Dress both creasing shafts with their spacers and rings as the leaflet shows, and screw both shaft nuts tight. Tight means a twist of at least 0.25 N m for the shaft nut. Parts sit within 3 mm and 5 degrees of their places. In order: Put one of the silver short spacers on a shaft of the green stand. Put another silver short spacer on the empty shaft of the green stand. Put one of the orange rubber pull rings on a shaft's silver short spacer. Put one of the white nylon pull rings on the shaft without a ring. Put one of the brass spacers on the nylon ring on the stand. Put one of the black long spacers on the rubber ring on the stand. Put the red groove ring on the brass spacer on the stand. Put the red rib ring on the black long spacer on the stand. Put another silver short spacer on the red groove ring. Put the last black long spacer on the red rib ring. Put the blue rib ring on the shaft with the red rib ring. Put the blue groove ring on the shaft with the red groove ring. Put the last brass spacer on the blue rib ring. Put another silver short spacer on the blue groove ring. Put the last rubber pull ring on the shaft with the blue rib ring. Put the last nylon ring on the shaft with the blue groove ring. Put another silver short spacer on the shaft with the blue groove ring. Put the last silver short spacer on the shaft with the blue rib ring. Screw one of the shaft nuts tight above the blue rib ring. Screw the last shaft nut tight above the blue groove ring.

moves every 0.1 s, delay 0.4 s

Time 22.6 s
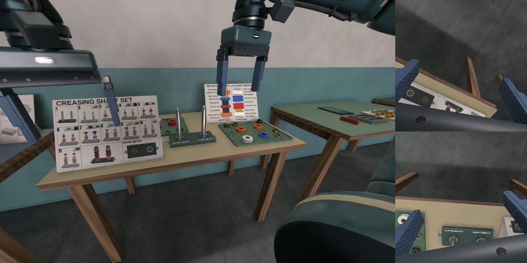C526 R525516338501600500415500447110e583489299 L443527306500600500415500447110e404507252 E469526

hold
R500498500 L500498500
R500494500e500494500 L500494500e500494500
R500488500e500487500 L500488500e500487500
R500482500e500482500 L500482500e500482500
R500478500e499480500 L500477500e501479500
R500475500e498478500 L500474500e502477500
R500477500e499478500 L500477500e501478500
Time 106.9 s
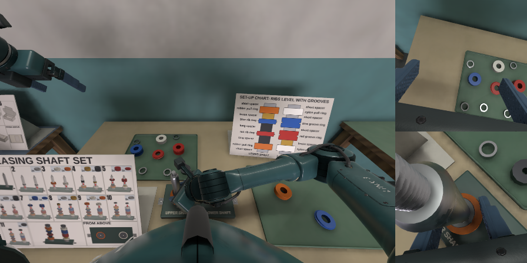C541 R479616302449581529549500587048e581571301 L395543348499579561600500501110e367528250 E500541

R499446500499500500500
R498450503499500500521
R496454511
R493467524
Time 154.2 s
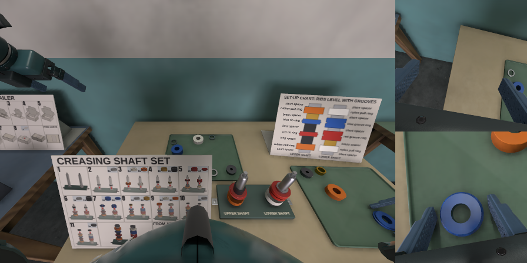C541 R656633287441581500499500600070e630556253 L395543348499579562600500501110e367528250 E500541

R500499500
R500491500
R500482500
R501473499500501500500
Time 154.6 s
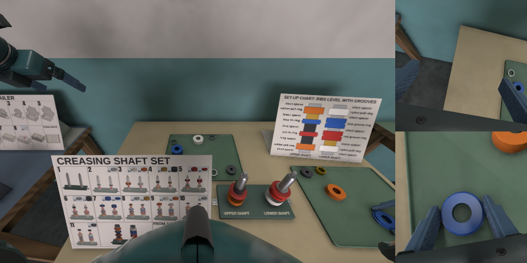C541 R656633287441581499498499600058e630556253 L395543348499579562600500501110e367528250 E500541

R501469499
R501470500
R500474500
R500485500
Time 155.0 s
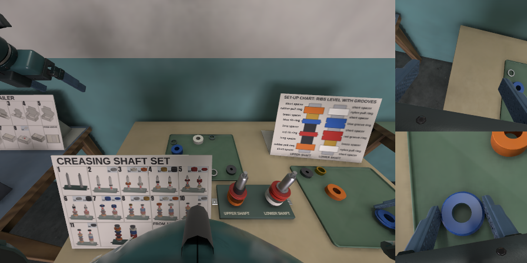C541 R656627288441581499498500600057e632550249 L395543348499579562600500501110e367528250 E500541

hold
hold
hold
R491492509500499501500
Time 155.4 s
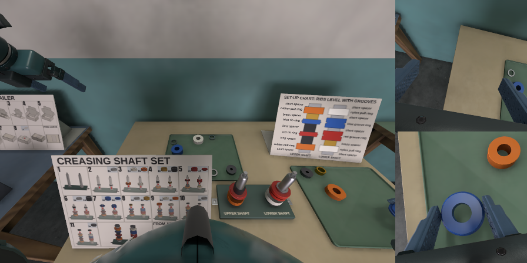C541 R656615287441581500499500600057e633545244 L395543348499579562600500501110e367528250 E500541

R481484519500498502500
R473480527500497504500
R467480531500496506500
R462481532499496507500
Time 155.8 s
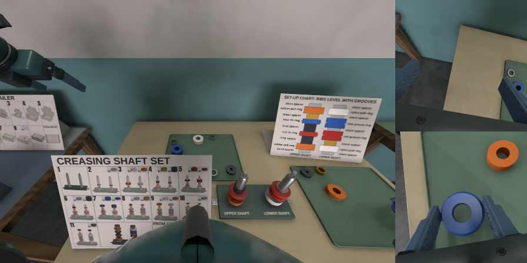C541 R656615288441581500499500600057e633545244 L395543348499579562600500501110e367528250 E500541

R460480531499496508500
R459479528500496509500
R457479526500495510500
R456479523499495510500
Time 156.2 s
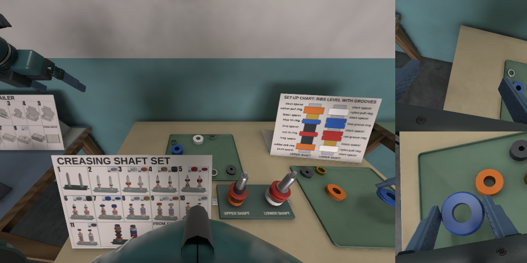C541 R644606300436577496494500600057e633544246 L395543348499579562600500501110e367528250 E500541

R455479519499495509500
R453479513499495508500
R452479508499495507500e500496501
R452479503499496505500e501495498
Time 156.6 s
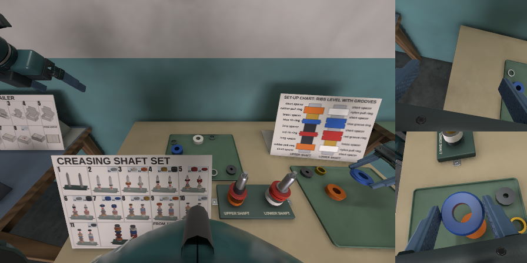C541 R625597311427568490487500599057e632545251 L395543348499579562600500501110e367528250 E500541

R452479499499496503500e502494496
R452480494500496501500
R452482491501496500500
R453484489501497498500
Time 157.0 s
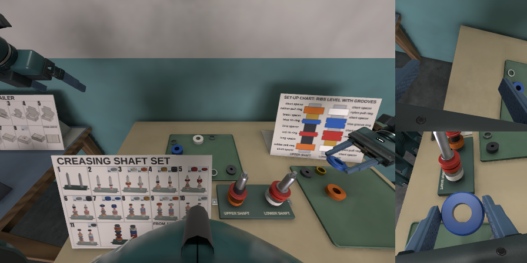C541 R604589316422560483479500598057e632544252 L396543348499579562600500501110e367528250 E500541

R454484488501497495500
R453486487502498493500
R453487487502498493500
R453489487503498492500
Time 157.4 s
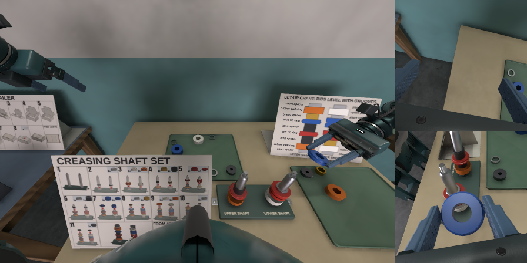C541 R584580313423559478473500596057e633542249 L395543348499579561600500501110e367528250 E500541

R452491489503498491500
R451493490503498491500
R451497491503498492500e491497532
R453503493502498493500e488497535
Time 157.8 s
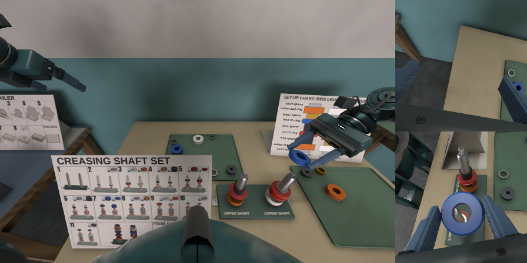C541 R563574307430568477470500595057e632541251 L395543348499579562600500501110e367528250 E500541

R458509495502498494500e486498535
R470516497e488502525
R482519498501499499500e492506514
R493513499
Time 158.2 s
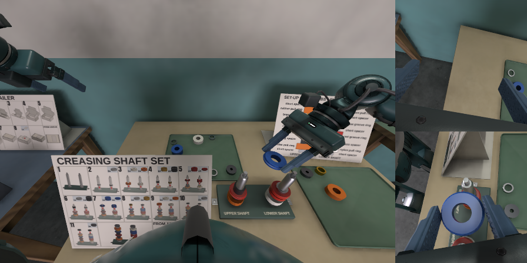C541 R542572302441578479467500594057e628541264 L395543348499579562600500501110e367528250 E500541

R499505500
hold
hold
R500507500
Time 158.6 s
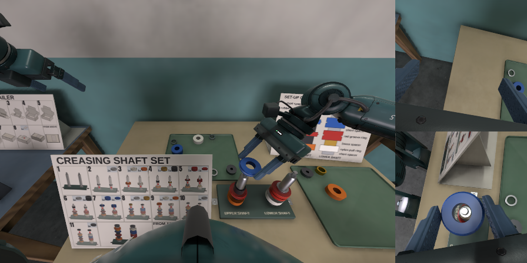C541 R531579300445581479465500593057e624542272 L396543348499579562600500501110e367527250 E500541

R500514500500500499500
R500517499
R500518500
R500520500
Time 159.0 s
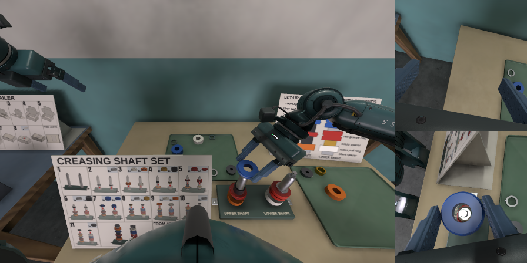C541 R531580301445581479465500594057e624543272 L395543348499579562600500501110e367528250 E500541

R500522500
R500526500
R501529500
R501524500
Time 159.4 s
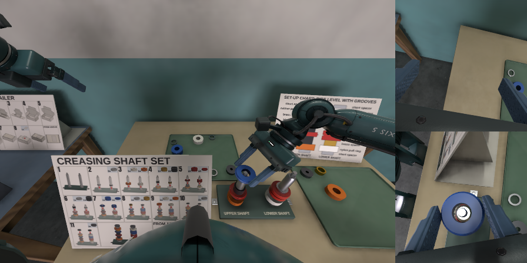C541 R530588300445581479465500594057e624545272 L395543348499579562600500501110e367528250 E500541

R501517500
R501509500
hold
hold
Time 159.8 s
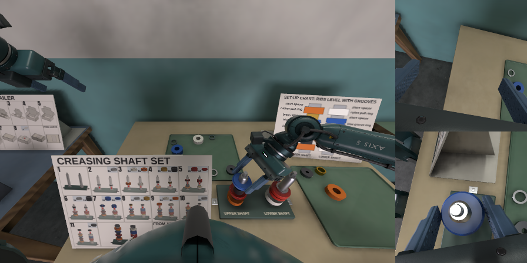C541 R530599300445581479465500594057e624549271 L395543348499579562600500501110e367528250 E500541

hold
R501502500500500499514
R501502500500500499513
hold
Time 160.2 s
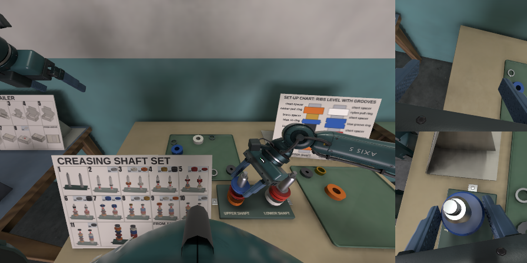C541 R530602301445581479465500594057e624550271 L396543348500579562600500501110e367528250 E500541

hold
R501491500
R503475501
R503460502e503485498
R502451501e502481500
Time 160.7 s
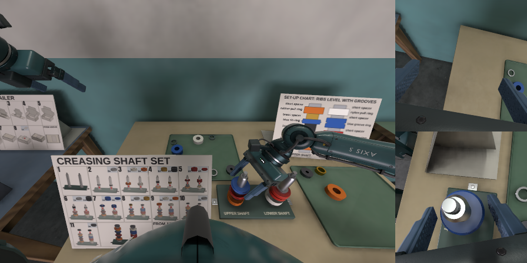C541 R531602300445581479465500594070e624550271 L395543348499579561600500501110e367528250 E500541

R497452508e498482508
R489460519499501501500e489489520
R479475531499502502500e482495530
R470495537
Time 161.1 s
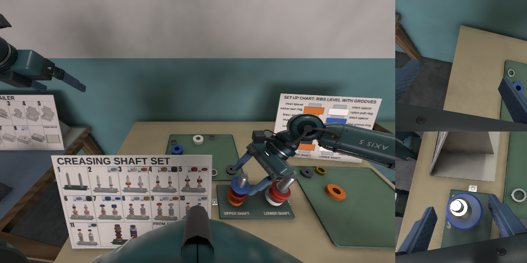C541 R532590301445581480465500594070e625545271 L396543348499579562600500501110e367528250 E500541

R465508538499500501500
R462516537499501502500
R462521535500502502500
R462524533501503501500
